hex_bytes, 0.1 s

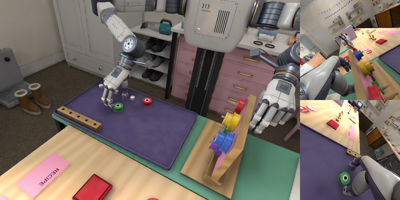R -105 489 627, 0 100 0, -69 0 -73, 54, tips 15 12 125, 24 80 125, 6 80 125, -10 40 66, -21 39 60. L 317 373 401, -26 95 -18, 45 29 85, 46, tips 15 -16 124, 24 -76 125, 7 -77 125, -10 -40 66, -21 -39 59. Base. Camera 535, 3 60 80, 100 -6 0

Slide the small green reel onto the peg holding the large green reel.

8018038448008008007C58008218008007EF8007FF7F0802800800800800800800800800800800800800852800800800800800800800800800800800800800800800800800800
